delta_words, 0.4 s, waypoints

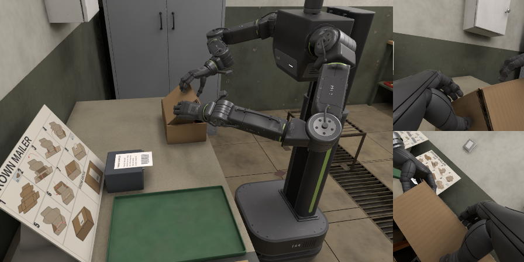R -14 437 1061, -38 90 -23, -77 -45 -46, 62, tips 13 2 105, 18 77 106, 3 77 106, -10 77 102, -23 78 90. L -30 461 939, -20 59 79, 95 32 0, 36, tips 10 -15 104, 18 -62 105, 4 -64 105, -10 -67 102, -23 -60 91. Base. Camera 1398, 1 51 86, 100 -2 0

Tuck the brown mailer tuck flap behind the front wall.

R left 11 down 13 near 1 tipleft 1 open 1t499500500i500500500m500500500r500500500l500500499 L left 1 tipaway 0 open 1t502500500i500498500m500499500r500501500l500497500 B500500500
